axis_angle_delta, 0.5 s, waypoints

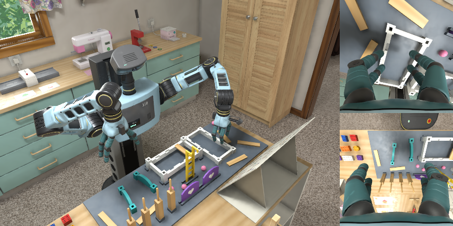R 395 -274 285, 0 0 -100, 0 100 0, 112, tips 19 -66 131, 19 66 131, -19 66 131, -19 -66 131. L 473 221 99, 0 -1 -100, 31 -95 1, 51, tips 19 34 131, 19 -33 131, -19 -34 131, -19 33 131. Base. Camera 1069 -591 923, -63 53 -57, 66 75 -4

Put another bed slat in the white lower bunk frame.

right position: 0.0 0.0 0.0; rotation: -0.79 0.61 -0.06 0.1; thumb: 0.0 0.0 0.0; index: 0.0 0.0 0.0; middle: 0.0 0.0 0.0; ring: 0.0 0.0 0.0
left position: 7.2 13.7 -1.6; rotation: 0.02 0.00 1.00 14.9; gripper: 5.1; thumb: 0.0 0.0 0.0; index: 0.0 0.0 0.0; middle: 0.0 0.0 0.0; ring: 0.0 0.0 0.0
base: 0.0 0.0 0.0
